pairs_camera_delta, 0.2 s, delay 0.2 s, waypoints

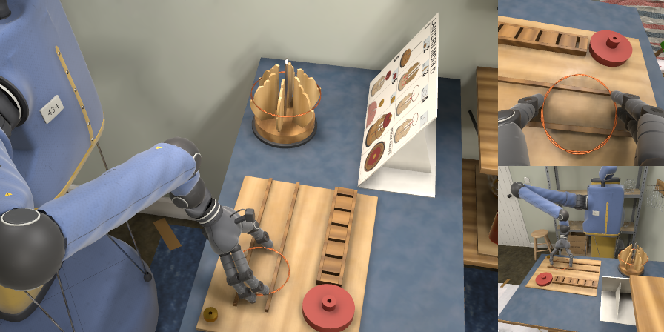R 26 226 1625, 59 67 46, -17 66 -73, 123, tips 0 -77 177, 15 62 179, -15 75 177. Base. Camera 1353, -1 -70 -71

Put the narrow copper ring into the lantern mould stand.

position x=+0 y=-9 z=-9 rotation rx=+0.1 ry=-0.4 rz=+0.3 grip=-15 thumb thumb_x=+0 thumb_y=+8 thumb_z=+1 index index_x=+0 index_y=+0 index_z=+0 middle middle_x=+0 middle_y=-13 middle_z=+2 | base forward=+0 left=+0 turn_left=+0.0
